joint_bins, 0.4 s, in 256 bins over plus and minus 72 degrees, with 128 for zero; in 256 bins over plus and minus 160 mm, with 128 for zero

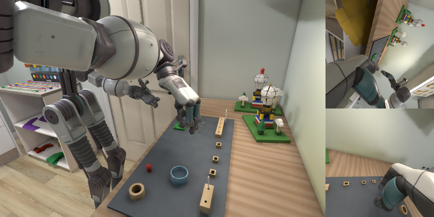R joints 79 47 -98 121 35 -101 125, 566 -201 134, 2 -2 -100, 68 -74 3, 15, tips 22 33 153, 23 82 154, 9 55 93. L joints -33 19 0 119 128 -44 40, 319 127 146, 30 -72 62, -69 29 66, 119, tips 21 14 152, 30 -130 154, 6 -130 154. Torso joints 564. Base. Camera 632 -689 415, -26 88 -40, 96 25 -7

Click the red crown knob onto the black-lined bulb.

123 143 122 141 118 132 132 36 128 128 128 128 128 128 128 128 128 128 128 128 128 128 128 128 255 128 128 128 128 128 128 128 128 128 128 128 128 128
